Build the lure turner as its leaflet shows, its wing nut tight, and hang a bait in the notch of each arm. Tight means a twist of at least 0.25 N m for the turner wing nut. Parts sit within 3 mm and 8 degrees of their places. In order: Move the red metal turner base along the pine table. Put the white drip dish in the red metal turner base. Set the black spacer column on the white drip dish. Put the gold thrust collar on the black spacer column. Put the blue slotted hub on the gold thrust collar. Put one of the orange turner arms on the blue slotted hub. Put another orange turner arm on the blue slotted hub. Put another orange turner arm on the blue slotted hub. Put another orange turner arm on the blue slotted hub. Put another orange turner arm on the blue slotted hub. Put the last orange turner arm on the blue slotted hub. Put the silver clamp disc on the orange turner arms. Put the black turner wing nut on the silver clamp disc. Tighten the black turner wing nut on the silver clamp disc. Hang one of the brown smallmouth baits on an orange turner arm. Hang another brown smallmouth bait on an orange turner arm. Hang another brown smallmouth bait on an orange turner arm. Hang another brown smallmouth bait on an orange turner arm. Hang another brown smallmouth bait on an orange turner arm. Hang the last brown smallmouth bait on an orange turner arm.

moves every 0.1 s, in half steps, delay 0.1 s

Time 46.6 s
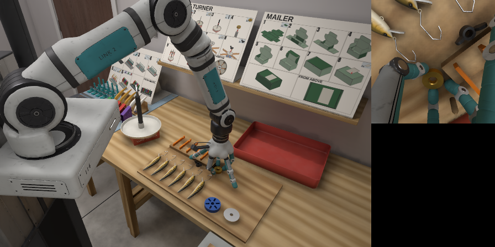C534 R534679439500600500570500571034t500476647i611464631m515521646r486521647l391464633e491528413

Rt500500499m497496500r500499499
Rt500500499m497496500
Rt500505498m499499499r503495498
Rt500510496i499500501m498497497r505493497l498500498
R499494497t500512496i495501504m497495497r506492497l502501502
R498478499t500510496i493502506l504502504
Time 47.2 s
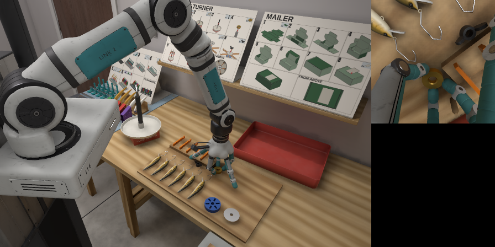C534 R535679439500600500570500571030t500478647i611464631m514518646r486520647l392465634e491528412

R496456501i493502505r505491496l505502504
R484438510500498500500i494502505m496495497l505501503
R471428520500494500500i494502504m496494497l504501503
R446424540500486500500t500510495i494502504m495494496r505489495l505501503
R426422557500480500500t500511495i496501502m495493496l505502503
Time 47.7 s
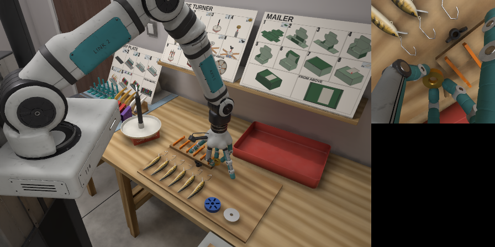C534 R530666442500600500568500574030t500478647i600467639m513518646r487520647l399467639e483515412

R413426563500476500500t500512494i496502503r506488494l503501502
R411430565500476500500i496502503l503501502
R408432566499476502500l503501502
R408432566499474502500i499500500l502501501
R408432566499474502500
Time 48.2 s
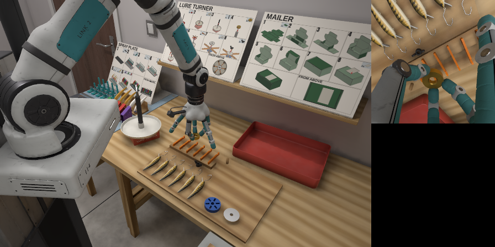C534 R507647460501600500550500587029t500478647i595470643m513518646r487520647l405469643e463501416

R410430567502476501500
R411428565502476501500i498501501l502500501
R413426565499476502500
R415424566499476502500
R415426566501478503500i497501501l501501500
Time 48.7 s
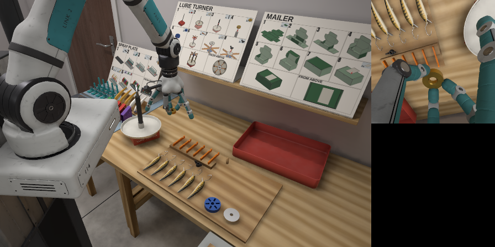C534 R484628479501600500529500596029t500478647i593470644m513518646r487520647l407469644e446492416

R413428565502476501500
R411432565500476500500i498500501l501501500
R407442565499474502500i498500501l503501501
R406460561499472502500
R419484546502476501500
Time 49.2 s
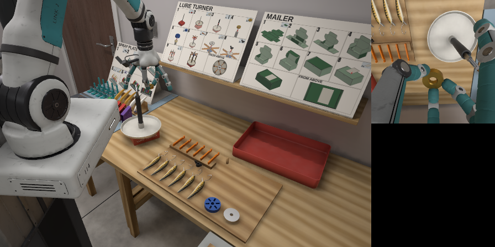C534 R460610497501600500506500600029t500478647i590471645m513518646r487520647l409471644e435490417

R437504527502482501500
R467508511499488502500
hold
R501498498
hold
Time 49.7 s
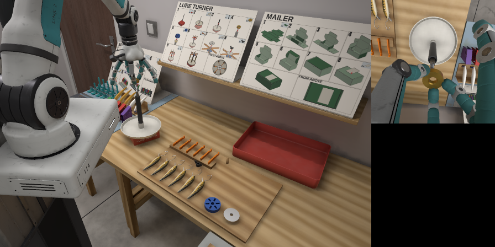C534 R449611503500600499493501600029t500478647i589471645m513518646r487520647l410471645e432491419

hold
hold
hold
R503498497
hold
hold
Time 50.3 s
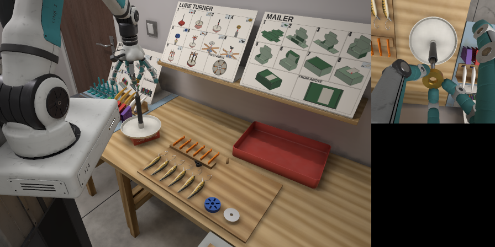C534 R449611503500600500494500600029t500478647i589471645m513518646r487520647l410471645e432491419

Rr505487494
hold
R499500497501500498500
R497506497502500494500
R497512497502500492500
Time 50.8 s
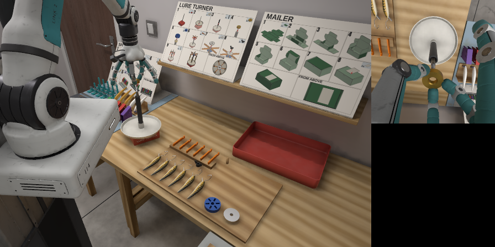C534 R449611503502600500494500600029t500478647i589471645m513518646r486519647l410471645e432491419

R499514497
R499520497499500497500
R501530496
R501534498
R501534498
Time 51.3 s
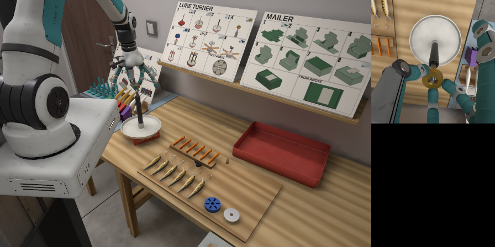C534 R449618503505600500494501600029t500478647i589471645m513518646r486519647l410471645e431493423

R499532496
R501530496503500499500
R501528498
R501522498
R501514498
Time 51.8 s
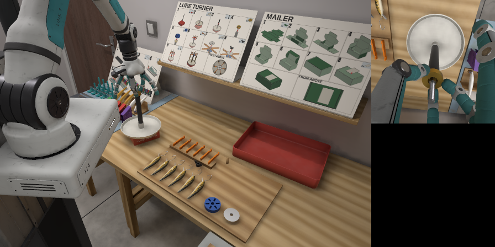C534 R449627503505600500494500600029t500478647i589471645m513518646r486519647l410471645e432496427

hold
R499500497
hold
Rt499511495m497493497r507488494
Rt500506497m499496498r504494497
R501500498500502500500t500500499m499500500r500499500
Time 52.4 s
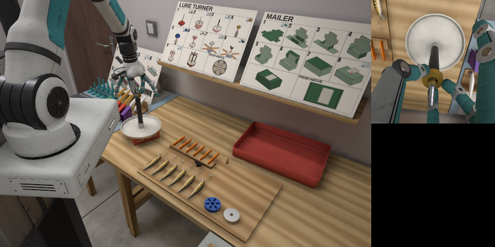C534 R449628503505600501494500600029t500478647i589471645m513518646r486519647l410471645e432497427

Rt500499500m500501500r499500500
Rm500501500r499501500
Rt500499500m501501500r499501500
Rm501501500
Rt500495500i502500499m503504500r497504500l498499499
Rt500492499i512496493m505507500r496505499l489496494
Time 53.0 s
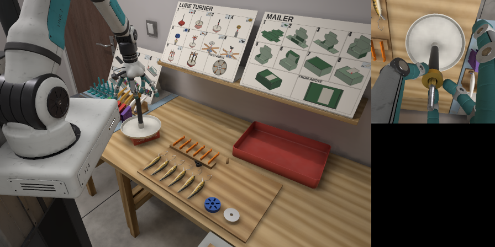C534 R449628503505600500495500600036t500475647i589471645m514521646r484522648l410471645e432497427

R501482498t500490499i516495490m507509500r495507499l484495491
R501452498t500490500i515495490m508510501r494508500l485495490
R501430498500498500500t500489501i512496491m508510501r493509500l488496491
R499420496t500489500i509497493m508510500r493509499l492497493
R506430487499502502500t500491500r495507500l494498495
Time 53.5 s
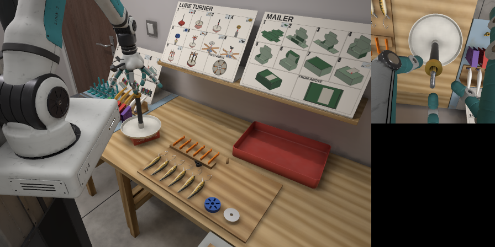C534 R449615503505600501494500600068t500458647i610464632m525534647r476533647l390464632e431492421

R521450471499508502500i503499497m503504500r497505500
R542476446500514500500
R558496422500520500500r499501500
R568510408501524503500i503499497
R572520403501524503500
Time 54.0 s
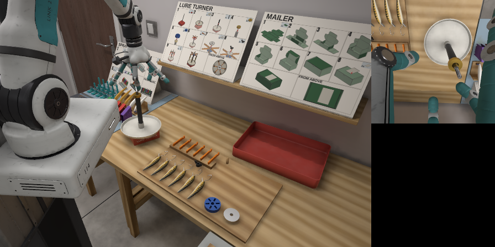C534 R460610487504600501508499600078t500453647i610464632m528538647r473538647l387463629e434485408

R572532403500524500500
R569540404500526500500
R567546406500526500500
R566552407500524500500
R565558411500522500500
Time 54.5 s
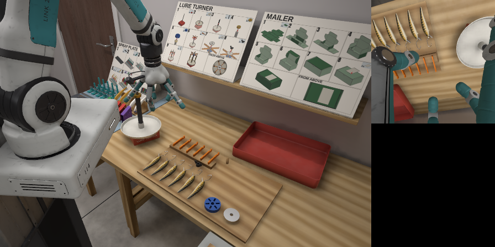C534 R479621461503600501531498595078t500453647i612464630m528538647r473538647l387463629e441484402

R563562413500522500500
R560564414498522499500
R560566414498522499500
R560568414500522500500
R560566414500522500500
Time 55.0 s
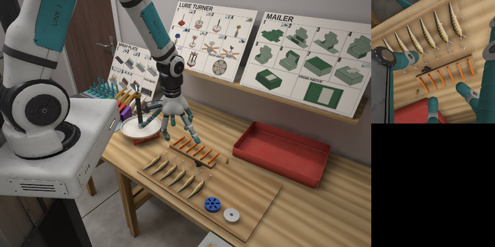C534 R496639438501600501550499587078t500453647i612464630m528538647r473538647l387463629e456489402

R560564414500522500500
R563562413500524500500
R565558411498524499500
R565556411498524499500
R565556411500522500500
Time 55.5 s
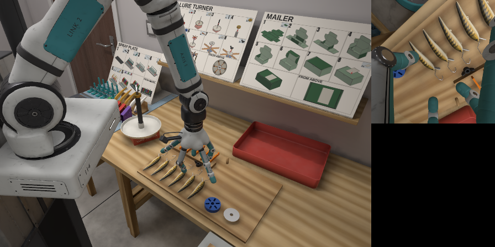C534 R513656415500600500568500573078t500453647i612464630m528538647r473538647l387463629e476500397

R563554413500522500500
R555548423499520497500
R544540440499516497500
R526526462498510499500
R510510482
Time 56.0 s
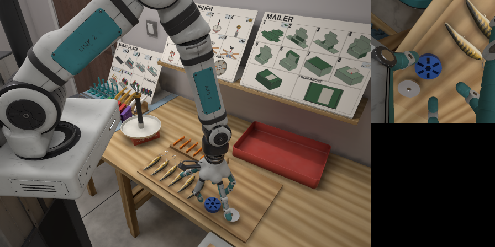C534 R526668397499600500579500562078t500453647i612464630m528538647r472538647l387463629e490510388

hold
R498498499501500498500
hold
hold
hold
R499522497t500504500i501500499m498497500r502497500
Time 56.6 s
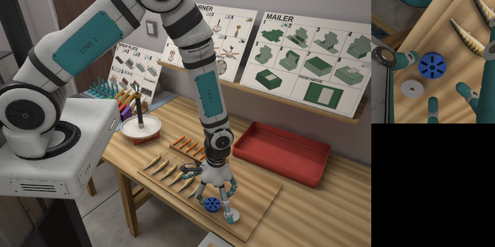C534 R526668396500600500579500561078t500453647i612464630m528538647r472538647l387463629e490511387

R497544495t500505500m497496500r503496500
R497550495t500505500m497496500r503496500
R499540497t500505500m497496500r503496500
R498522499t500505500m497496500r503496500
Rt500505500m497496500r503496500
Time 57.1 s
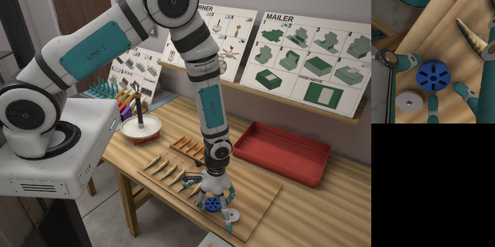C534 R526679396500600500579500561066t500460647i610464631m524533647r476533647l387463629e496519388

Rt500505500m497496500r503496500
Rt500505500m497496500r503496500
Rt500505500m497496500r503496500
Rt500503500m497496500r503495500
Rt500504498m498497498r502497498
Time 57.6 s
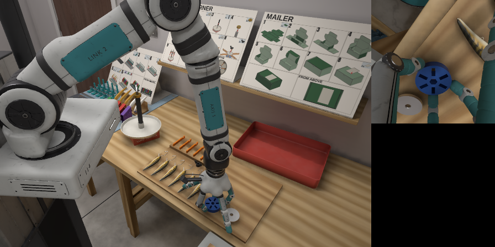C534 R526679396500600500579500561053t500466647i610464631m521528647r480528647l387463629e496519388

Rt500511495i499500500m494493496r505493496l503501503
Rt500517492i496501503m491489494r509489494l506502505
R499494497t500517493i494502505m491488495r509488495l507503506
R499478497i495501504l506502505
R496460501t500515494i497501502l506502505
R491444510500496500500l506502505
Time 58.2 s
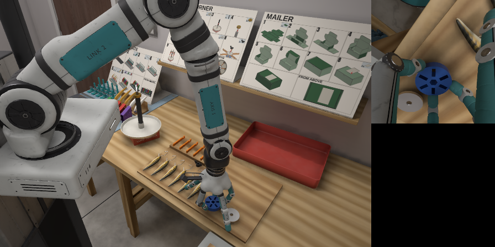C534 R526675396500600500579500561051t500468646i601467639m520528646r480528647l395466636e494516388

R480436525500490500500i499501501r509488494l506502504
R462432549500480500500i497501502l503501502
R445432571500470500500
R435436582500464500500i499500501l503501502
R431440588499462502500i499500501
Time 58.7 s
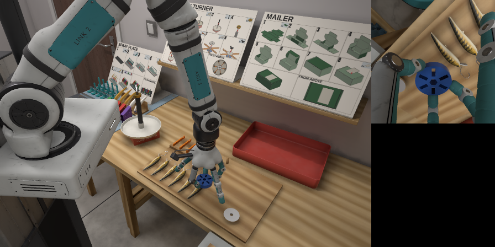C534 R515658411501600500564500577051t500468646i598468641m520528646r480527646l401468640e478501395

R431444589499462502500
R431446589502462501500i501500500
R432446590502462501500
R431444589501462503500
R430444591501462503500i499500500
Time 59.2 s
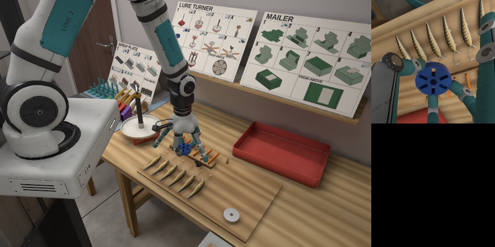C534 R497643436501600500534500594051t500468646i599468641m520528646r480527646l404469642e459491403

R432444590502460501500
R432442590502462501500i497501502
R433438588501462503500i496501502
R433436588499462502500
R435436589499464502500
